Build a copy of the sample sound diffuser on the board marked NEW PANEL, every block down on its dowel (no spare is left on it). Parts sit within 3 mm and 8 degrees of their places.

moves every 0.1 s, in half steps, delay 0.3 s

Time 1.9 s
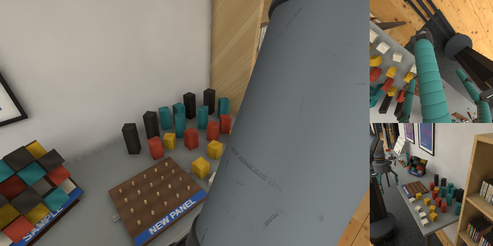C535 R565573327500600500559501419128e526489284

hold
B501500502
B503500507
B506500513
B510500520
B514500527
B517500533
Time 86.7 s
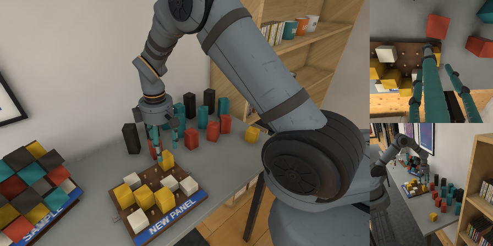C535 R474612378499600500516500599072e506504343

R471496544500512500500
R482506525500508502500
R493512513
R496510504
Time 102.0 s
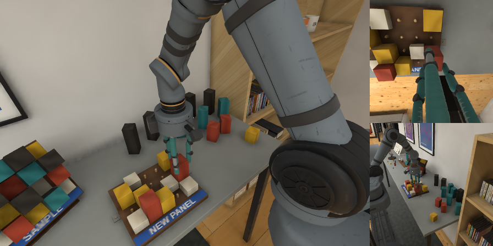C535 R490612357499600500516500599051e515494328

R500510500
hold
hold
R500504500500500500521
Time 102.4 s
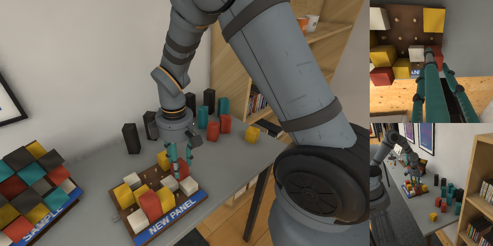C535 R490616357499600500516500599051e514497329

hold
hold
hold
hold
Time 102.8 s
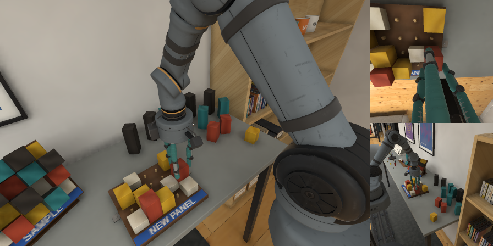C535 R490617357499600500516500599056e514497329

hold
hold
hold
R500490500
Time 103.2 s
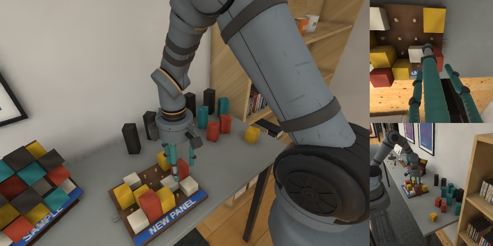C535 R490617357499600500516500599072e514497329

R500478500
R502468502
R505462508
R512464523
R523470541500502500500
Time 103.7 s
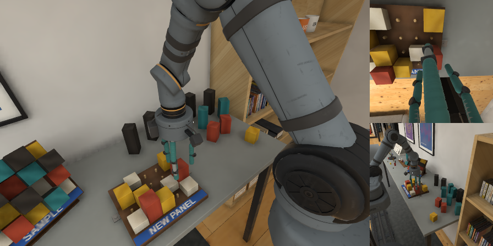C535 R490613357499600500516500599072e515494327

R536478562
R545484579500504500500
R552492589
R554498593500504498500
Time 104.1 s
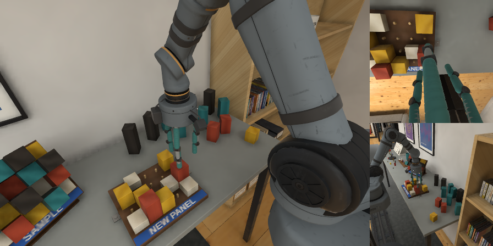C535 R495606365499600501517500599072e520491330

R555502595500504498500
R555504595500504500500
R557506594500504500500
R554504591
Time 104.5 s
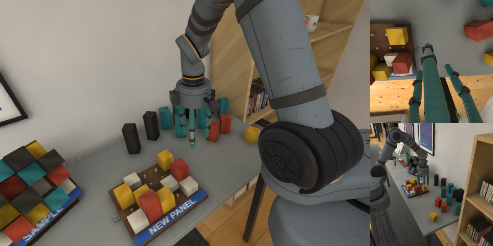C535 R506605385500600500520500598072e525493344

R552504589502502500500e524526558
R550506583502504500500e524526557
R541510565
R529514550502502500500
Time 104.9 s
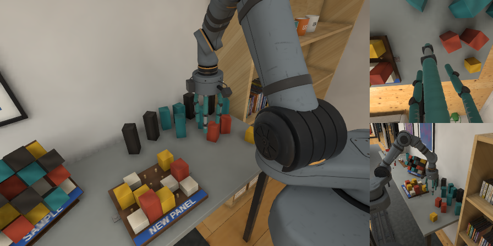C535 R519606405499600500522501598072e531497359

R516518529
R507516512
R500510502
hold
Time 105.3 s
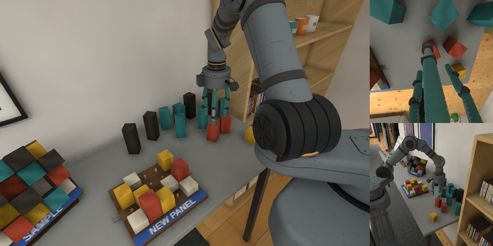C535 R526609416500600500524501597072e534501368

R500500500
hold
R500502500
R500516500
R500530502
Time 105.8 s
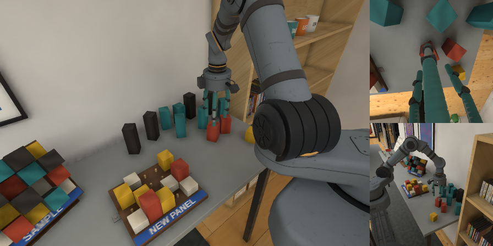C535 R526610416500600500524500597072e534502369

R500536500
R500532500
R500526500
R500520500
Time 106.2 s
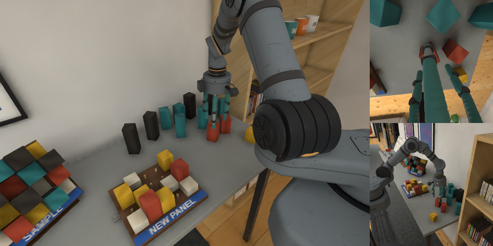C535 R526615417500600500524500597072e534505371

R500512500
hold
hold
R500500500500500500460
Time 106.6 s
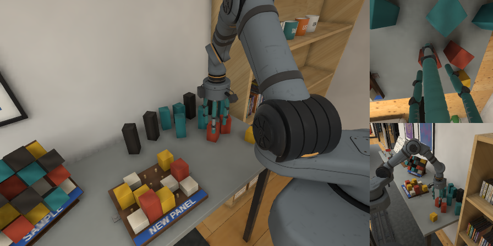C535 R526620416500600500524500597072e533507373

hold
hold
hold
hold
hold
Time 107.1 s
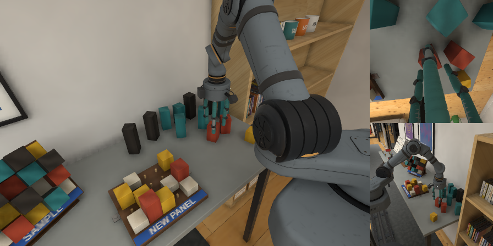C535 R526620416500600500524500597059e533507373

hold
hold
hold
hold
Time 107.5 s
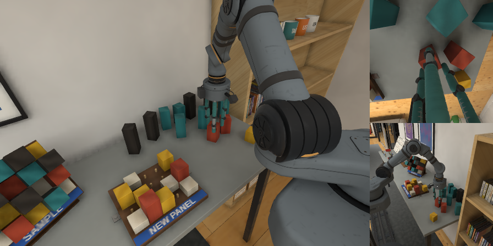C535 R526620416500600500524500597052e533507373

R498490498
R496478494500502500500
R485464483500504500500
R470454468500506500500
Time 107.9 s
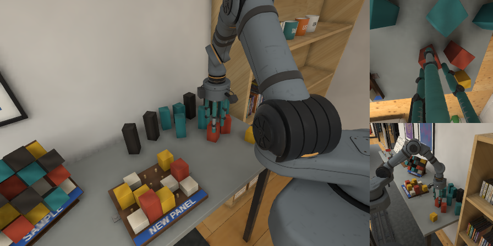C535 R526619416500600500524500597051e533507372

R452450449500510500500
R439454434498512500500
R433460426498514498500
R431466425500514498500
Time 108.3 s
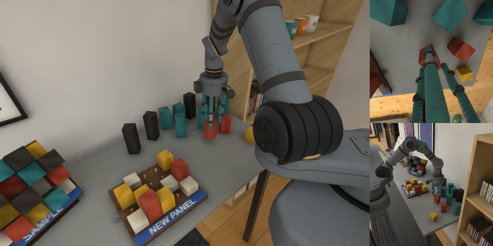C535 R520610410499600501529499596051e531500364

R429470423500514500500
R428472421498516500500
R428474421498516500500
R429474423498514500500
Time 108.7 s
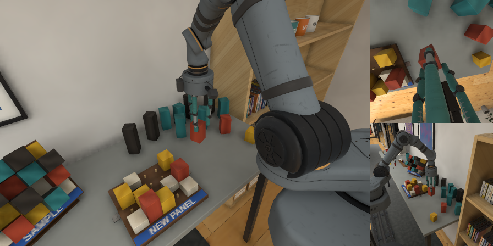C535 R504602394500600501539499592051e524495349

R428474421498514502500e478498437
R426474421500516502500e476500440
R428476421500516500500
R429480423500514500500
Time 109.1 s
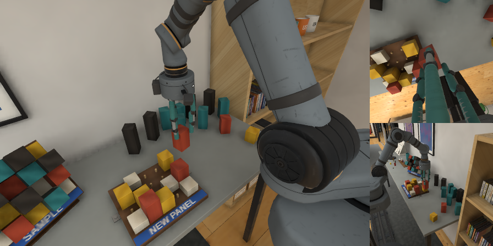C535 R488596377500600500549500587051e518493335

R435494432498512500500
R446506442498510502500
R461520457500508502500
R474530474500506502500
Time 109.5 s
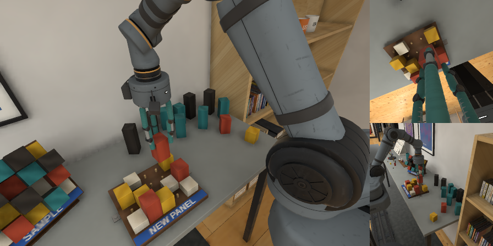C535 R473593360501600500559499581051e512493325

R487530485
R496524494
R500512500
R500504500
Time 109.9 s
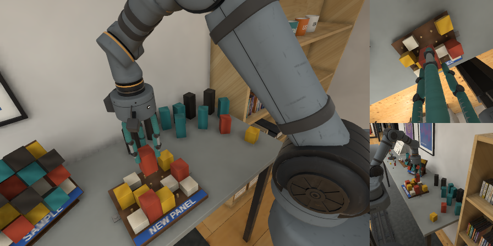C535 R466598353500600500562500578051e507496323

hold
hold
R502506502500498500500
R502512502500496500500
R500516502
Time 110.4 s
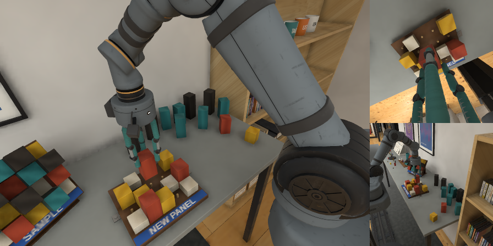C535 R466600353500600500562500578051e507496323

R500520500
R500526500
R498530500
R498528500
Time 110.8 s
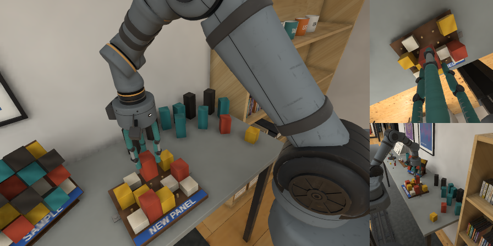C535 R466603354500600500561500579051e506498324

R498524500
R500520498
R502518496
R500520498
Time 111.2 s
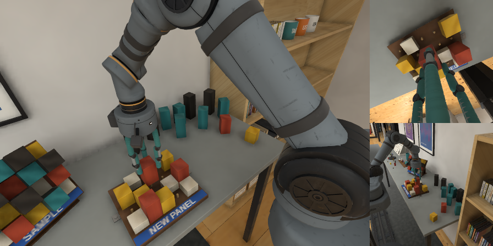C535 R466609354500600500561500579051e504501325

R500520500
R500520500
R500518498
R500510500
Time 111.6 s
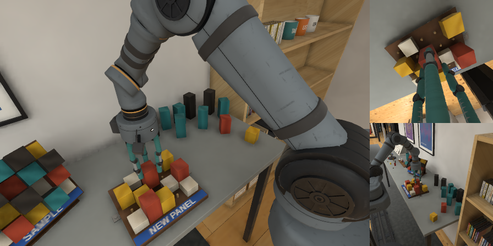C535 R466614353500600500561500579051e502503326

R500504500
hold
hold
R500504500500500500521
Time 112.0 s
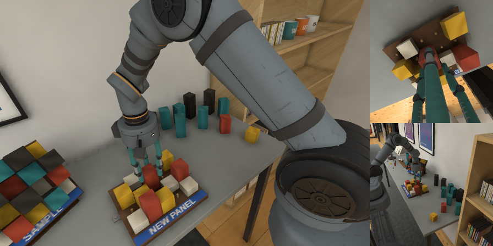C535 R466616353500600500561500579051e501504327

hold
hold
hold
hold
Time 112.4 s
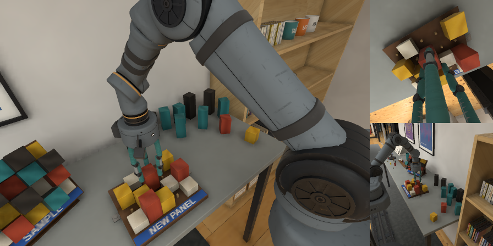C535 R466617353500600500561500579055e501504327

hold
hold
hold
R500490500
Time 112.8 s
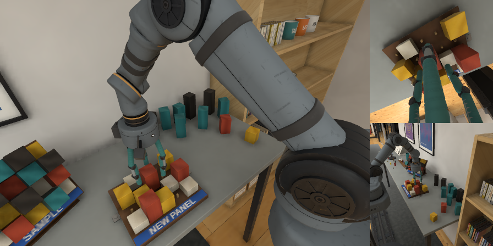C535 R466617353500600500561500579072e501504327

R500480500
R502468502
R507462508
R517462519
R530468534500502500500
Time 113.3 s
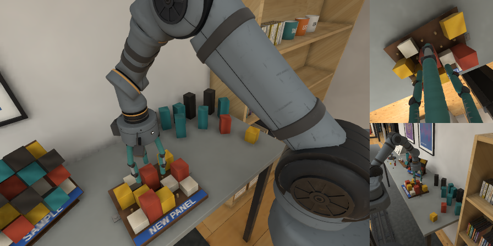C535 R466613353500600500561500579072e503502326

R548476553e531488520
R563484566500502498500
R569490573500502498500
R573494577500504500500
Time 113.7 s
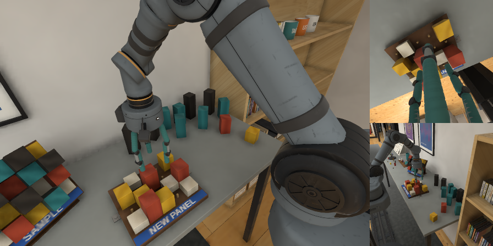C535 R473605360499600500562500579072e509497328

R574500579
R576502579500502498500
R573502577500504498500
R573504577
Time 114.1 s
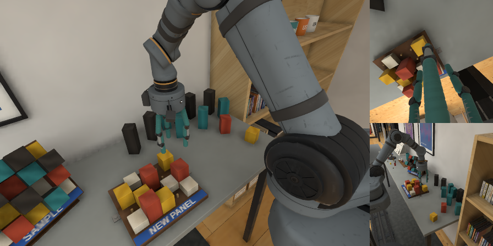C535 R489604377499600500563501578072e517496338

R576504579
R573504577500502500500
R573504577500504500500
R574504579e536518554
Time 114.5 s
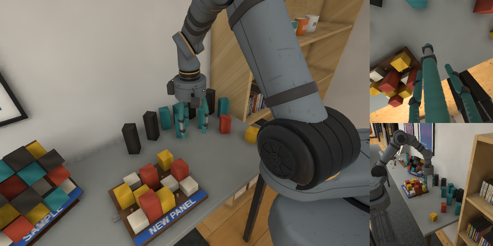C535 R505605393499600500564500577072e524496350

R574504579502504498500
R573504577
R569504573502502500500
R565504570
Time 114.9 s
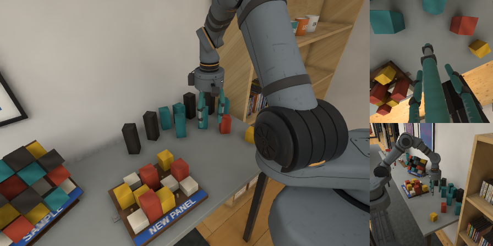C535 R522605410500600500566500575072e532500362

R554508556500502500500
R539512541
R522518523502502500500
R509516509
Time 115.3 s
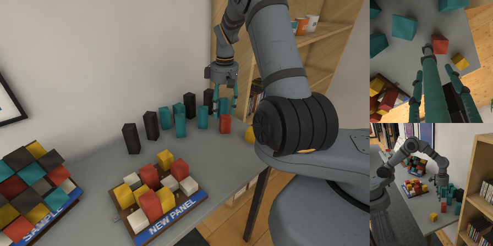C535 R536607425500600500567501574072e540503374

R502510502
hold
hold
hold
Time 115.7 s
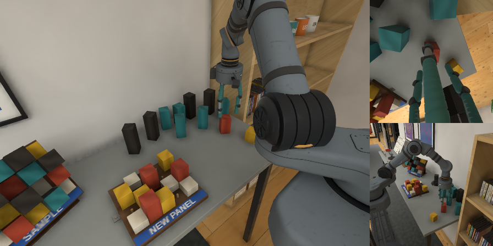C535 R539610428500600500568500573072e542506378

R500516500
R498532500
R498536500
R500532502
R500526500
